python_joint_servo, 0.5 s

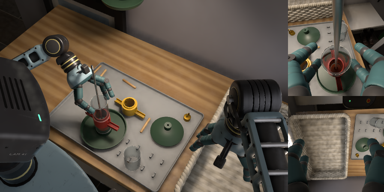R joints 7 122 18 121 -49 94 125, 338 -307 348, 0 0 -100, 0 100 0, 112, tips 19 -66 131, 19 66 131, -19 66 131, -19 -66 131. L joints 24 49 -23 119 103 -83 36, 380 103 184, -13 -78 -62, -99 17 0, 67, tips 19 41 131, 19 -42 131, -19 -36 132, -19 36 132. Torso joints 687. Base. Camera -5 -303 970, 50 31 -81, 54 -84 1
right.servo_j([0.131, 2.129, 0.321, 2.105, -0.860, 1.638, 2.186])
right.gripper.move(0.112)
right.move_thumb(0.019, -0.066, 0.131)
right.move_index(0.019, 0.066, 0.131)
right.move_middle(-0.019, 0.066, 0.131)
right.move_ring(-0.019, -0.066, 0.131)
left.servo_j([0.425, 0.861, -0.395, 2.073, 1.803, -1.448, 0.625])
left.gripper.move(0.067)
left.move_thumb(0.019, 0.041, 0.131)
left.move_index(0.019, -0.042, 0.131)
left.move_middle(-0.019, -0.036, 0.132)
left.move_ring(-0.019, 0.036, 0.132)
torso.move(0.687)
base.move(0.000, 0.000, 0.000)

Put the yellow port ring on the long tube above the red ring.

right.servo_j([0.128, 2.130, 0.322, 2.103, -0.860, 1.637, 2.185])
left.servo_j([0.603, 0.808, -0.384, 1.728, 1.860, -1.573, 0.494])
left.gripper.move(0.072)
left.move_thumb(0.019, 0.044, 0.131)
left.move_index(0.019, -0.044, 0.131)
left.move_middle(-0.019, -0.044, 0.131)
left.move_ring(-0.019, 0.044, 0.131)
